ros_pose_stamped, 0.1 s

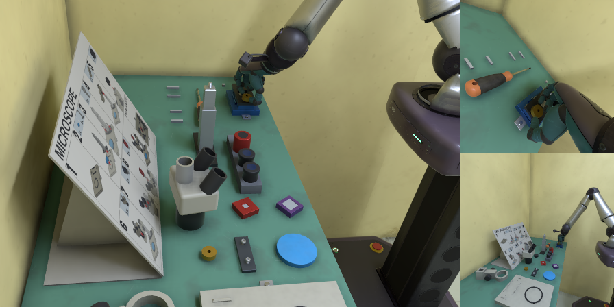R 455 -236 44, 1 -2 -100, 38 -93 2, 19, tips 17 23 106, 17 70 108, 7 43 74, -10 40 65, -21 39 59. Base. Camera 727 803 637, -19 -79 -59, -98 16 10
pose: {position: {x: 0.4551, y: -0.2359, z: 0.0436}, orientation: {x: 0.981, y: 0.193, z: 0.001, w: 0.010}}
gripper: {position: 0.0188}
thumb: {thumb_x: 0.0166, thumb_y: 0.0231, thumb_z: 0.1064}
index: {index_x: 0.0168, index_y: 0.0703, index_z: 0.1076}
middle: {middle_x: 0.0066, middle_y: 0.0434, middle_z: 0.0738}
ring: {ring_x: -0.0096, ring_y: 0.0400, ring_z: 0.0653}
little: {little_x: -0.0211, little_y: 0.0387, little_z: 0.0591}
base: {forward: 0.0000, left: 0.0000, turn_left: 0.000}

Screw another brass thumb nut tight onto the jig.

pose: {position: {x: 0.4555, y: -0.2352, z: 0.0619}, orientation: {x: 0.981, y: 0.194, z: 0.001, w: 0.010}}
gripper: {position: 0.0182}
thumb: {thumb_x: 0.0166, thumb_y: 0.0236, thumb_z: 0.1066}
index: {index_x: 0.0168, index_y: 0.0702, index_z: 0.1078}
middle: {middle_x: 0.0056, middle_y: 0.0434, middle_z: 0.0740}
ring: {ring_x: -0.0097, ring_y: 0.0399, ring_z: 0.0658}
little: {little_x: -0.0214, little_y: 0.0391, little_z: 0.0596}
base: {forward: -0.0001, left: -0.0001, turn_left: 0.000}
